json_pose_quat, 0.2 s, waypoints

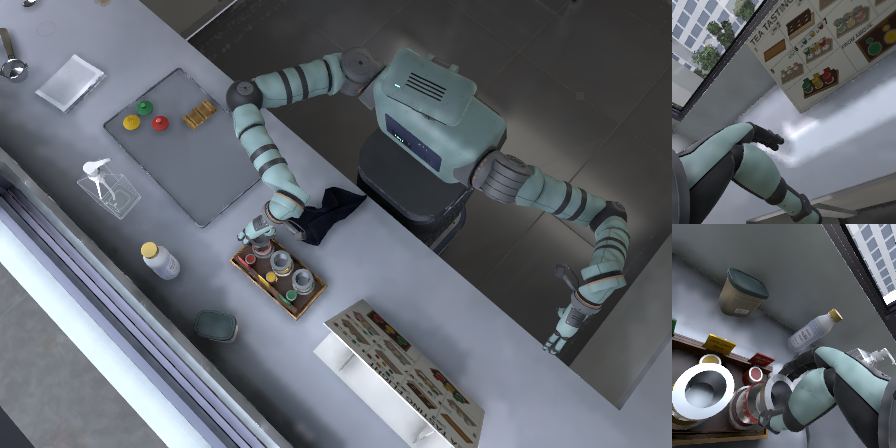R 572 -125 108, 0 0 -100, 87 -50 0, 46, tips 12 10 105, 18 67 105, 4 70 105. L 253 563 145, 0 -1 -100, -94 -34 0, 81, tips 13 10 103, 18 -89 104, 3 -89 105. Base. Camera 781 306 1479, -26 -22 -94, -68 73 2
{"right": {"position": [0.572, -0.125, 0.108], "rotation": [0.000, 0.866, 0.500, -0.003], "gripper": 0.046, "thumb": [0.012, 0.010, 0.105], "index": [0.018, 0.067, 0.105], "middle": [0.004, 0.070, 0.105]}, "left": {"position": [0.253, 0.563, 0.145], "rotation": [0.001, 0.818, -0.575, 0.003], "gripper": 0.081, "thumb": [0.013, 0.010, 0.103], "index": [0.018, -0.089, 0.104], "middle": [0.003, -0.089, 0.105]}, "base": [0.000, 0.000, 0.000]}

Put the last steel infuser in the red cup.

{"right": {"position": [0.575, -0.123, 0.105], "gripper": 0.032, "thumb": [0.013, 0.022, 0.103], "index": [0.017, 0.061, 0.105], "middle": [0.003, 0.065, 0.105]}}
